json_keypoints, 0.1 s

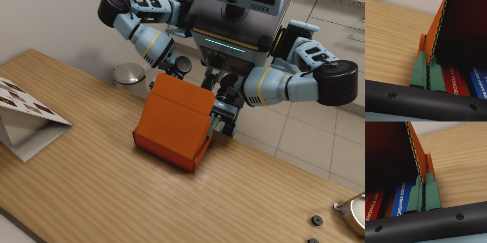R 557 -110 894, 97 1 -24, 1 -100 0, 2. L 557 101 897, 97 -1 -23, -1 -100 0, 2. Base. Camera 965 204 1474, -56 -27 -78, -47 88 4
{"right": {"points": [440.8, -110.8, 922.8, 557.2, -98.8, 894.1, 557.4, -121.1, 894.1]}, "left": {"points": [440.0, 102.0, 924.9, 556.6, 90.0, 897.0, 556.8, 112.3, 897.0]}, "base": [0.0, 0.0, 0.000]}

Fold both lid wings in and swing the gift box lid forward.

{"right": {"points": [441.4, -110.7, 922.8, 557.9, -100.5, 894.1, 557.9, -120.8, 894.1]}, "left": {"points": [440.7, 103.4, 924.2, 557.1, 92.9, 895.2, 557.2, 112.9, 895.3]}, "base": [0.3, -0.1, 0.000]}
